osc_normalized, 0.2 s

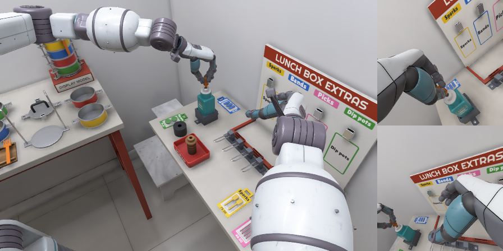R 737 82 1084, -11 81 -57, 99 14 0, 84, tips 21 6 153, 30 110 155, 6 110 155. L 696 412 1001, 11 4 -99, -99 3 -11, 1, tips 22 -47 153, 30 -69 154, 6 -68 154. Base. Camera 348 -366 1576, 23 68 -70, 92 -38 -7

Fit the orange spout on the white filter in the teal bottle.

[0.000, 0.000, 0.000, 0.000, 0.000, 0.000, -0.41, 0.000, 0.000, 0.000, 0.000, 0.000, 0.000, 0.000, 0.000, 0.000, -0.005, 0.001, -0.025, 0.006, -0.001, 0.000, 1.00, 0.000, 0.000, 0.000, 0.000, 0.000, 0.000, 0.000, 0.000, 0.000, 0.000, 0.000, 0.000]
